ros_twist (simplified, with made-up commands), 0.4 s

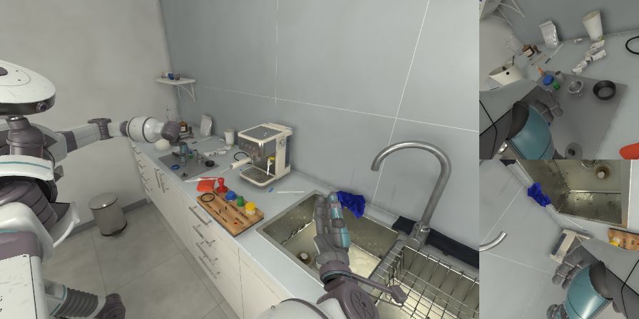R 682 -590 324, 52 48 70, 47 53 -71, 36, tips 21 30 153, 34 86 155, 9 86 155. L 678 327 120, 0 0 -100, -51 -86 0, 78, tips 21 -9 154, 34 -107 154, 9 -108 155. Base. Camera 218 -811 696, 55 71 -45, 77 -63 -5

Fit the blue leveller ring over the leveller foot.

right_twist: {linear: {x: 0.000, y: 0.000, z: 0.000}, angular: {x: 0.00, y: 0.00, z: 0.00}}
right_gripper: {position: 0.036}
right_thumb: {thumb_x: 0.000, thumb_y: 0.000, thumb_z: 0.000}
right_index: {index_x: 0.000, index_y: 0.000, index_z: 0.000}
right_middle: {middle_x: 0.000, middle_y: 0.000, middle_z: 0.000}
left_twist: {linear: {x: -0.025, y: 0.271, z: -0.102}, angular: {x: -0.02, y: 0.01, z: 0.94}}
left_gripper: {position: 0.079}
left_thumb: {thumb_x: 0.000, thumb_y: 0.000, thumb_z: 0.000}
left_index: {index_x: 0.000, index_y: 0.000, index_z: 0.000}
left_middle: {middle_x: 0.000, middle_y: 0.000, middle_z: 0.000}
cmd_vel: {linear: {x: 0.000, y: 0.000}, angular: {z: 0.000}}
